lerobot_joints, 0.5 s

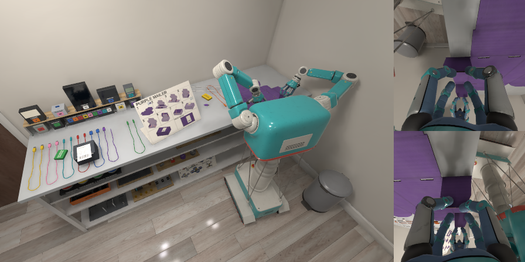R joints 70 91 -59 119 -56 71 75, 382 -279 79, -8 48 -87, -81 48 34, 35, tips 0 -25 123, 9 0 117, 0 24 123, -24 0 123. L joints 129 40 -106 124 -82 27 162, 337 -37 79, 7 -49 -87, 59 72 -36, 31, tips 0 23 122, 16 0 120, 0 -21 122, -21 0 122. Torso joints 299. Base. Camera -615 736 973, 66 -19 -73, -28 -96 0
{"right_j1.pos": 70.3, "right_j2.pos": 91.0, "right_j3.pos": -59.4, "right_j4.pos": 118.7, "right_j5.pos": -55.8, "right_j6.pos": 70.6, "right_j7.pos": 74.7, "right_grip.pos": 28, "right_thumb_x.pos": 0.0, "right_thumb_y.pos": -24.5, "right_thumb_z.pos": 122.5, "right_index_x.pos": 8.7, "right_index_y.pos": 0.0, "right_index_z.pos": 116.9, "right_middle_x.pos": 0.0, "right_middle_y.pos": 24.3, "right_middle_z.pos": 122.9, "right_ring_x.pos": -24.3, "right_ring_y.pos": 0.0, "right_ring_z.pos": 122.9, "left_j1.pos": 128.9, "left_j2.pos": 40.2, "left_j3.pos": -106.4, "left_j4.pos": 124.2, "left_j5.pos": -81.7, "left_j6.pos": 26.6, "left_j7.pos": 161.9, "left_grip.pos": 24, "left_thumb_x.pos": 0.0, "left_thumb_y.pos": 22.8, "left_thumb_z.pos": 121.8, "left_index_x.pos": 16.5, "left_index_y.pos": 0.0, "left_index_z.pos": 120.3, "left_middle_x.pos": 0.0, "left_middle_y.pos": -21.3, "left_middle_z.pos": 121.8, "left_ring_x.pos": -21.3, "left_ring_y.pos": 0.0, "left_ring_z.pos": 121.8, "t1.pos": 298.5, "forward.pos": 0.0, "left.pos": 0.0, "turn_left.pos": 0.0}

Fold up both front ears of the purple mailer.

{"right_j1.pos": 70.7, "right_j2.pos": 84.4, "right_j3.pos": -61.3, "right_j4.pos": 124.1, "right_j5.pos": -63.2, "right_j6.pos": 65.0, "right_j7.pos": 85.2, "right_grip.pos": 29, "right_thumb_x.pos": 0.0, "right_thumb_y.pos": -24.6, "right_thumb_z.pos": 123.6, "right_index_x.pos": 26.1, "right_index_y.pos": 0.0, "right_index_z.pos": 124.5, "right_middle_x.pos": 0.0, "right_middle_y.pos": 25.0, "right_middle_z.pos": 122.7, "right_ring_x.pos": -25.0, "right_ring_y.pos": 0.0, "right_ring_z.pos": 122.7, "left_j1.pos": 127.7, "left_j2.pos": 29.4, "left_j3.pos": -106.7, "left_j4.pos": 115.1, "left_j5.pos": -83.6, "left_j6.pos": 24.6, "left_j7.pos": 165.5, "left_grip.pos": 29, "left_thumb_x.pos": 0.0, "left_thumb_y.pos": 24.8, "left_thumb_z.pos": 123.8, "left_index_x.pos": 25.1, "left_index_y.pos": 0.0, "left_index_z.pos": 123.1, "left_middle_x.pos": 0.0, "left_middle_y.pos": -24.5, "left_middle_z.pos": 122.7, "left_ring_x.pos": -24.5, "left_ring_y.pos": 0.0, "left_ring_z.pos": 122.7, "t1.pos": 298.9, "forward.pos": 0.0, "left.pos": 0.0, "turn_left.pos": 0.0}
